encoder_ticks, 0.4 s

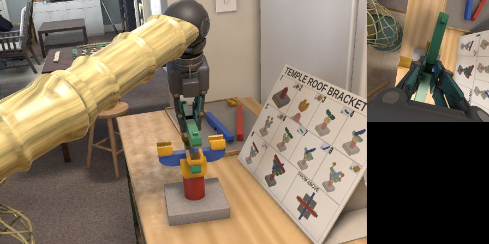R joints 103 74 90 116 109 85 -38, 626 -351 225, 5 30 -95, 99 -17 0, 19. Torso joints 638. Camera 400 -1163 560, 23 90 -38, 96 -28 -7
3217,2895,3068,3370,3291,3014,1621,19,638

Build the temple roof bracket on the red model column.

3208,2907,3056,3372,3280,3004,1607,12,638
